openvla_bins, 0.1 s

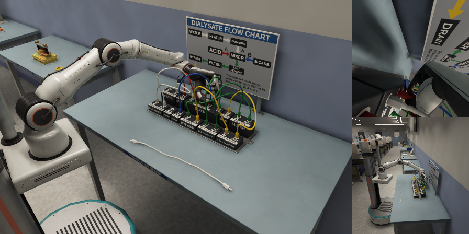R 174 -71 1381, 16 88 -46, 99 -12 12, 0, tips 24 56 154, 27 73 156, 10 64 89, -15 61 80, -31 59 72. Base. Camera 836, -5 -82 -57

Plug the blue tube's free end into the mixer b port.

128 123 125 128 128 128 0 128 128 128 128 128 128 128 128 128 128 128 128 128 128 128 128 128 128
